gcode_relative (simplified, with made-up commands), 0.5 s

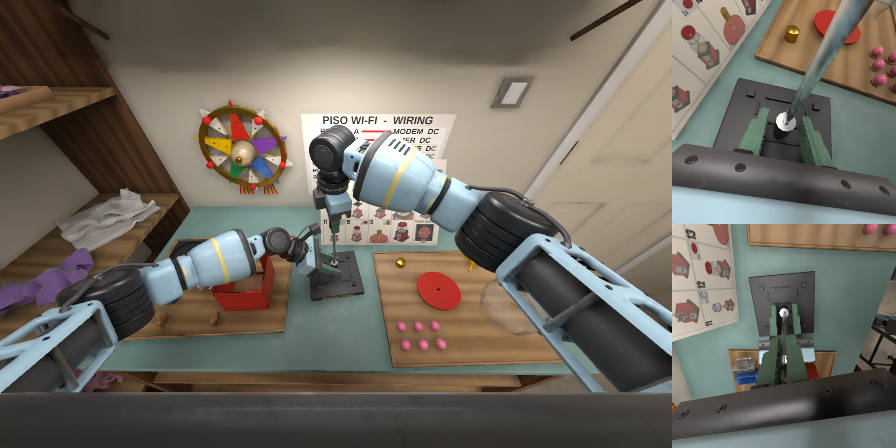R 526 4 226, 0 0 -100, -96 -29 0, 7. L 527 3 58, 10 -76 -64, -99 -14 0, 38. Base. Head 0 44. Camera 121 0 628, 72 0 -70, 0 -100 0

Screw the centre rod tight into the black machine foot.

T1 G91 G1 X0.0 Y-0.2 Z-0.2 A0.3 B-0.1 C-28.6 S0.0
